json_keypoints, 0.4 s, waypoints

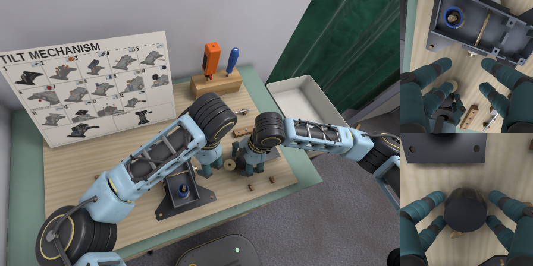R 422 -109 38, 0 0 -100, -100 0 0, 53, tips 19 -34 131, 19 35 131, -19 34 131, -19 -34 131. L 431 58 152, 0 0 -100, 94 34 0, 35, tips 19 26 131, 19 -25 131, -19 -26 131, -19 26 131. Base. Camera 253 182 692, 42 -25 -87, -33 -94 11
{"right": {"points": [421.4, -108.5, 158.3, 458.0, -108.6, 38.3, 385.4, -108.6, 38.2], "thumb": [18.6, -34.2, 130.9], "index": [18.6, 34.5, 131.0], "middle": [-18.6, 34.2, 130.9], "ring": [-18.6, -34.2, 131.1]}, "left": {"points": [430.8, 58.0, 272.4, 457.1, 67.0, 152.5, 405.6, 48.4, 152.3], "thumb": [18.5, 25.6, 131.1], "index": [18.6, -25.3, 130.9], "middle": [-18.6, -25.8, 131.3], "ring": [-18.6, 25.8, 131.3]}, "base": [0.0, 0.0, 0.000]}

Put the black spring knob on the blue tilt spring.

{"right": {"points": [421.5, -108.6, 158.4, 449.9, -108.8, 38.4, 393.6, -108.7, 38.3], "thumb": [18.6, -25.8, 130.9], "index": [18.6, 24.6, 131.2], "middle": [-18.6, 26.4, 131.0], "ring": [-18.6, -26.4, 131.2]}, "left": {"points": [430.7, 57.9, 272.4, 457.3, 67.0, 152.5, 405.5, 48.3, 152.3], "thumb": [18.5, 26.1, 131.2], "index": [18.6, -25.6, 131.0], "middle": [-18.6, -26.0, 131.3], "ring": [-18.6, 25.7, 131.3]}, "base": [-0.1, -0.1, 0.000]}
